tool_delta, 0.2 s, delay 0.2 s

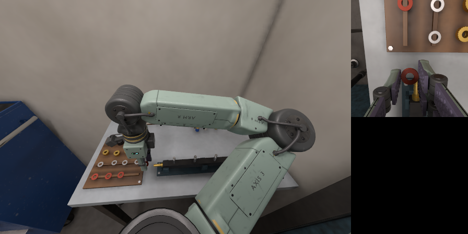R -110 390 216, -1 100 0, -7 0 100, 23. Base. Camera 468, 0 64 77, 100 0 0

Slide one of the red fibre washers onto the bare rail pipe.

R416511473500499501498 B500500500
